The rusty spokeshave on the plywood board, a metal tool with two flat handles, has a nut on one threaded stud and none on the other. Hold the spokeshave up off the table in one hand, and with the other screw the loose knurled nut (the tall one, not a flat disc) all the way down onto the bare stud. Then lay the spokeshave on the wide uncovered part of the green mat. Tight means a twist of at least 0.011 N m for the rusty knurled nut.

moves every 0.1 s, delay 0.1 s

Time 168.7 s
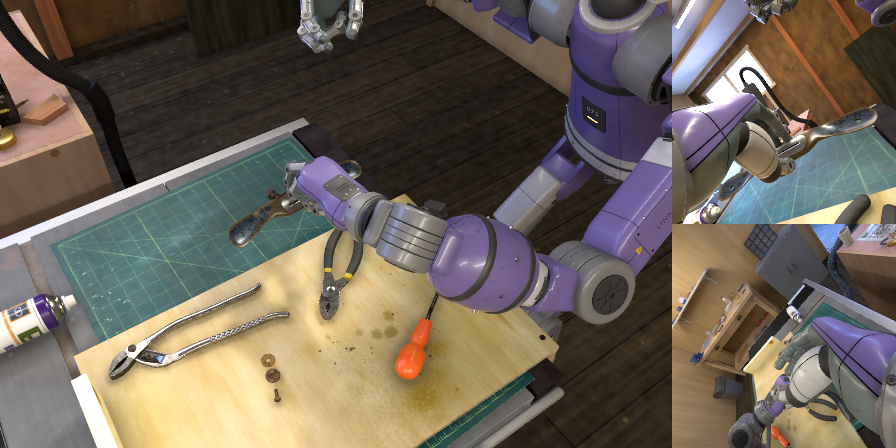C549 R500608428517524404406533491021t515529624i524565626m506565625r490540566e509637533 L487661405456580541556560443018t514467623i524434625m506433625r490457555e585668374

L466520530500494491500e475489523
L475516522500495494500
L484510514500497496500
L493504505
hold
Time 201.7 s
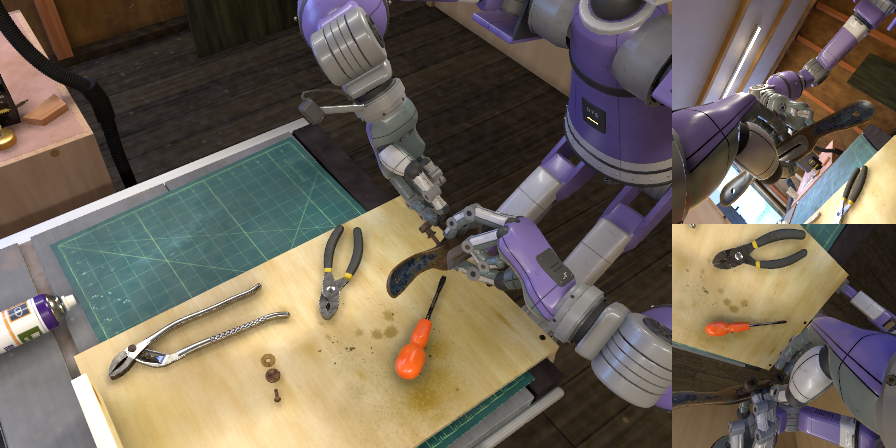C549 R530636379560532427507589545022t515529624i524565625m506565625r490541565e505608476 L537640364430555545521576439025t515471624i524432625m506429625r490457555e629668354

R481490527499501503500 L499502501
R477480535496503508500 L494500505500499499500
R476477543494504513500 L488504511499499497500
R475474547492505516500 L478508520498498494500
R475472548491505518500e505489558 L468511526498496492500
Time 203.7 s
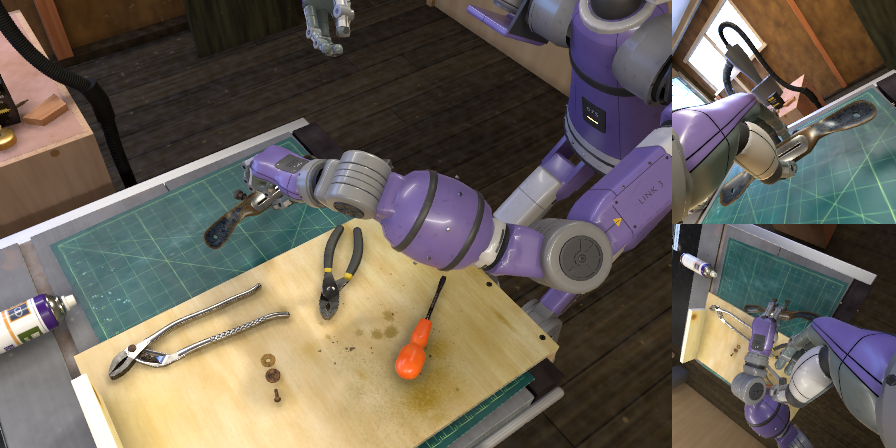C549 R499609428524532408460589521022t515529624i524565625m506565625r490541565e511604532 L472670415466592521571539442025t515471624i524432625m506429625r490457555e575657375

L485511513499498496500
L493505505
hold
hold
hold
L500501500
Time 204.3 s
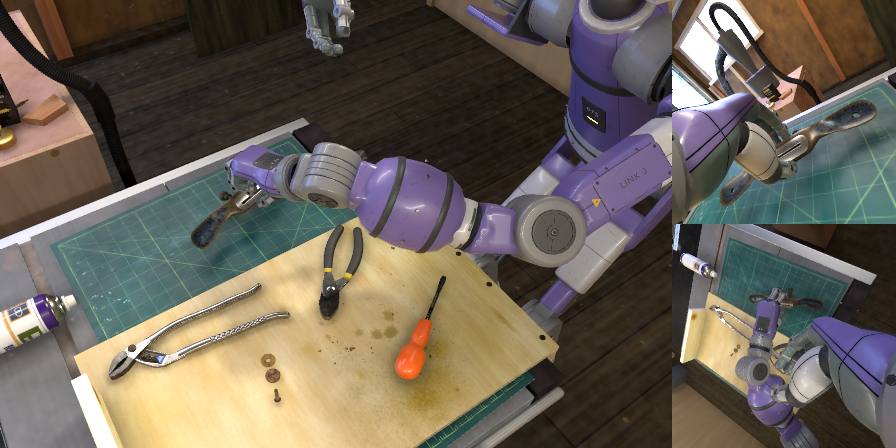C549 R499609428524532408460589521022t515529624i524565625m506565625r490541565e511604532 L466675419470594519574535443025t515471624i524432625m506429625r490457555e568654384

L500504500501500500500
L500507500502500500500
L500509499502500500500
L501508499502500500500
L501507500502500500500
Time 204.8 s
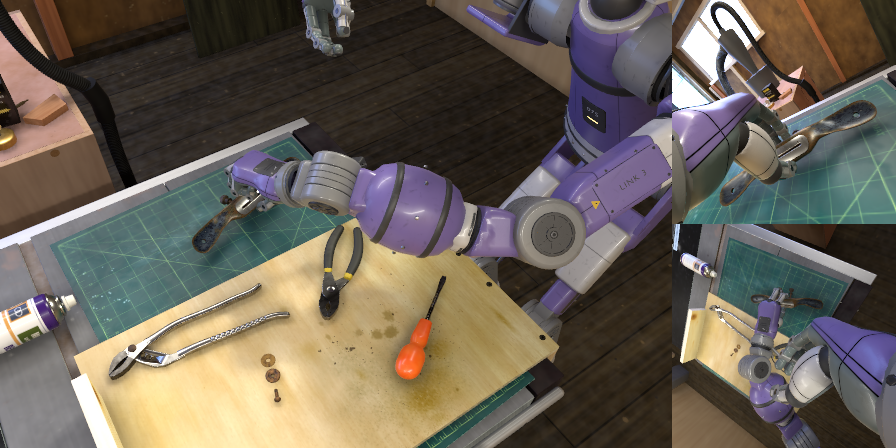C549 R499609428524532408460589521022t515529624i524565625m506565625r490541565e511604532 L466678419470593521574537444025t515471624i524432625m506429625r490457555e569656384

L500505500502500500500
L500503500
hold
hold
hold
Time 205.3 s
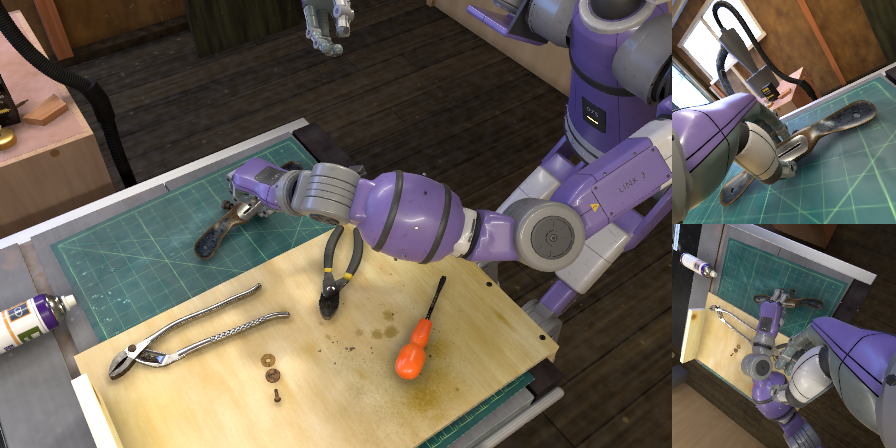C549 R499609428524532408460589521022t515529624i524565625m506565625r490541565e511604532 L466680419470593523574538445025t515471624i524432625m506429625r490457555e569657385

L500500500t502488497i499505499m500508497
Lt499500500i500501500m500501500
Lt500501500i500499500m500499500
Lt500501500i500498500m500498500
Lt500501500i500497500m500497500
Lt500502500i500497500m500497500
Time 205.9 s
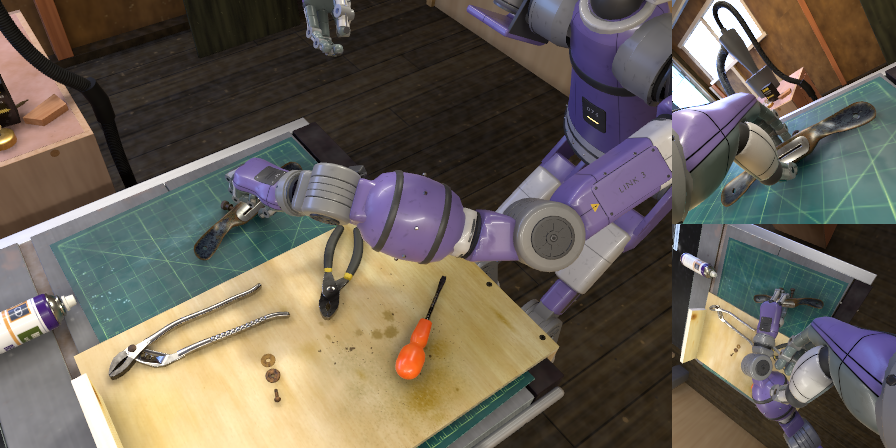C549 R499609428524532408460589521022t515529624i524565625m506565625r490541565e511604532 L466680419470593523574538445029t515473624i524430625m506428625r490457555e569657385

Lt500510500i500493500m500493500r500501504
Li500495500m500496500r500503506
Lm500498500r500503507
Lt501505500i500499500r500501506
L500500500t501505500
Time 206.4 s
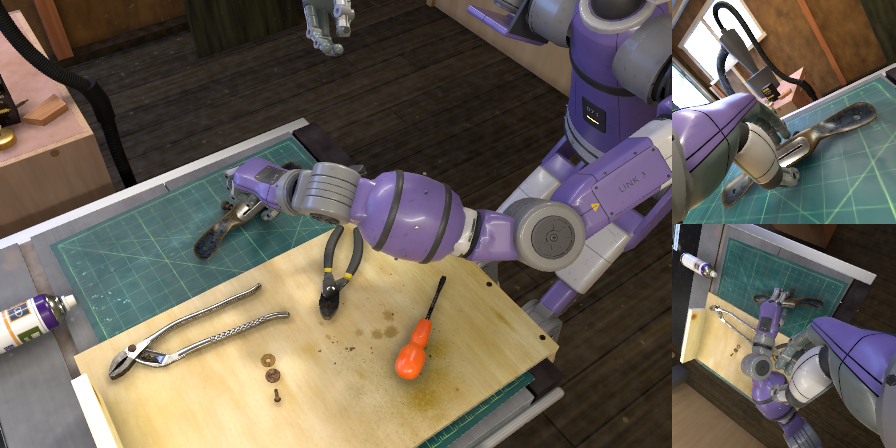C549 R499609428524532408460589521022t515529624i524565625m506565625r490541565e511604532 L466680419470593523574538445042t514480624i524424625m506422625r490460562e569657385

L500498500t501506501r500499503
L500494500
L500489500r500500501
L500483499t500499500
L501476499t500498500e498487493
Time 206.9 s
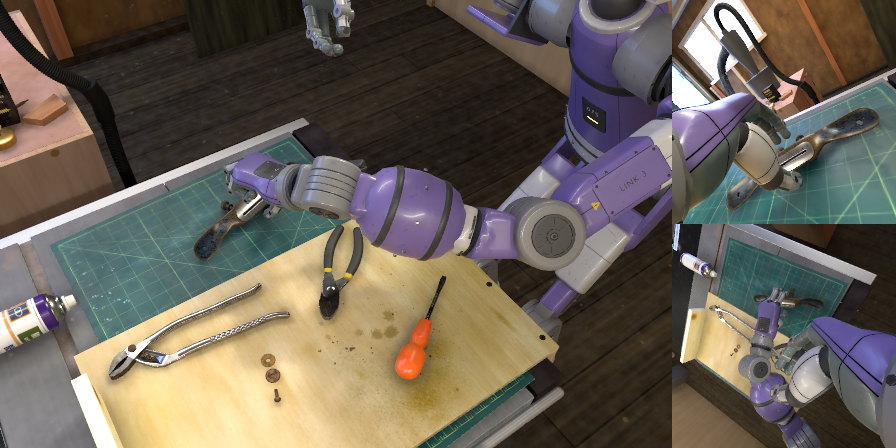C549 R499609428524532408460589521022t515529624i524565625m506565625r490541565e511604532 L466675419470593523574538445048t515486625i524423625m506422625r490460566e569655384

L507469495t500498500
L518464487
L529464478
L535470473
L533478474
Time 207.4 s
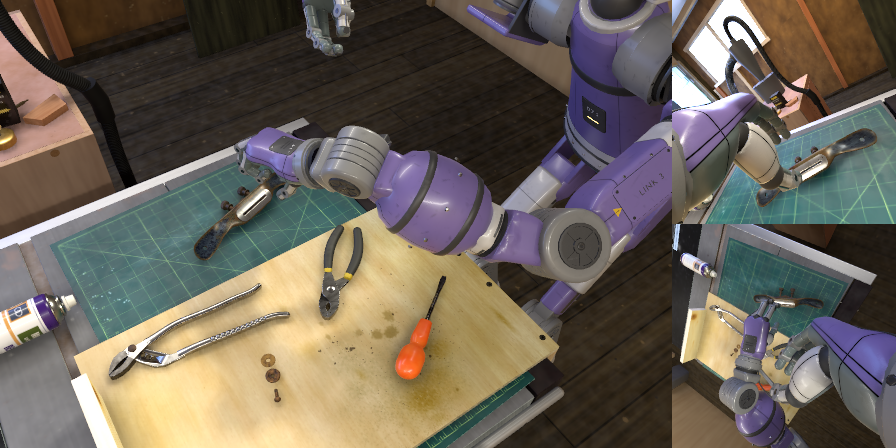C549 R499609428524532408460589521022t515529624i524565625m506565625r490541565e511604532 L476659413470593523574538445047t515484625i524423625m506422625r490460566e573651375

L524486482
L514492490
hold
hold
L500500500
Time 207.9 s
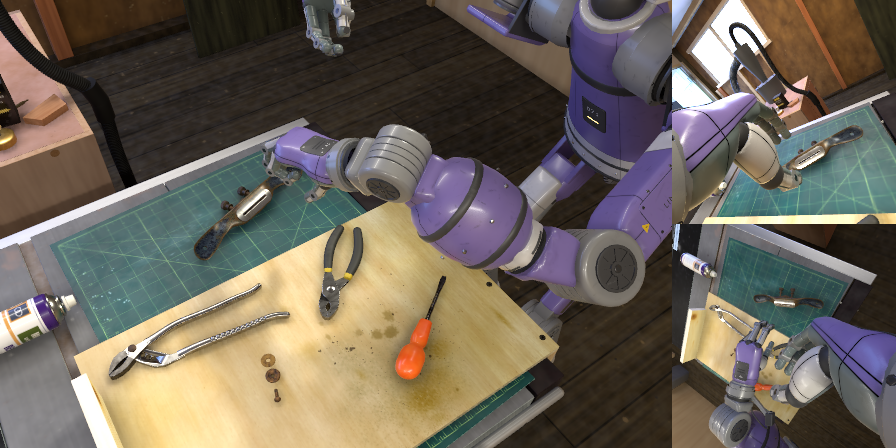C549 R499609428524532408460589521022t515529624i524565625m506565625r490541565e511604532 L485654406470593523574538445047t515484625i524423625m506422625r490460566e580651366

hold
hold
hold
hold
hold
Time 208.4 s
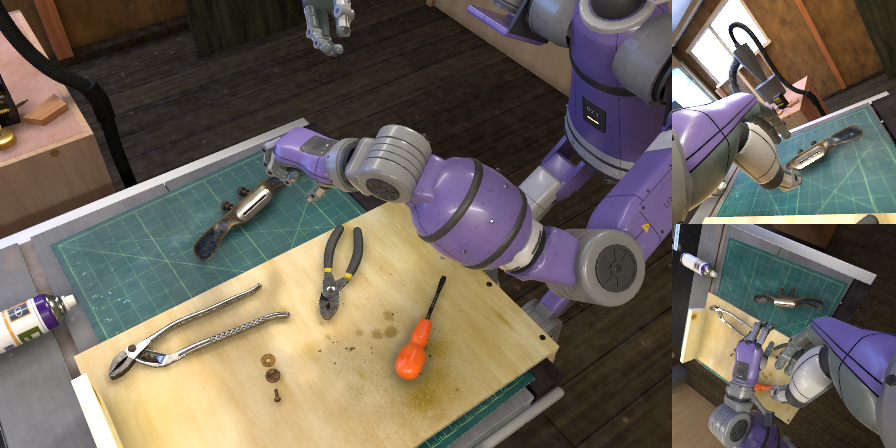C549 R499609428524532408460589521022t515529624i524565625m506565625r490541565e511604532 L485654406470593523574538445047t515484625i524423625m506422625r490460566e580651366

hold
hold
hold
hold
hold
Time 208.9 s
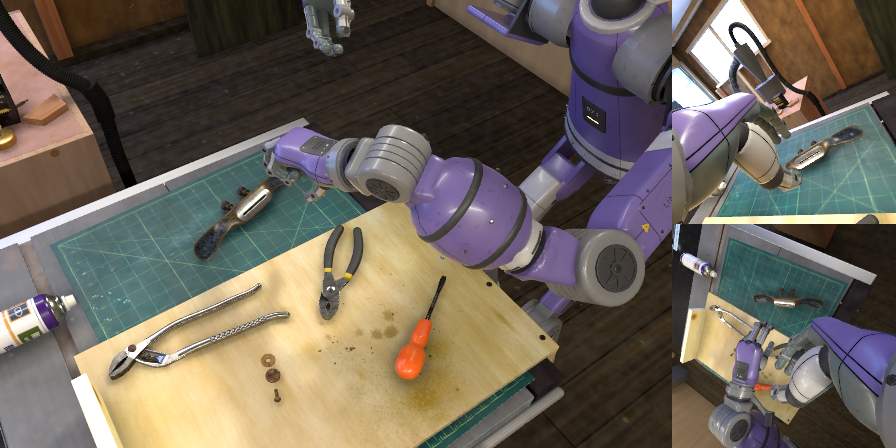C549 R499609428524532408460589521022t515529624i524565625m506565625r490541565e511604532 L485654406470593523574538445047t515484625i524423625m506422625r490460566e580651366

done
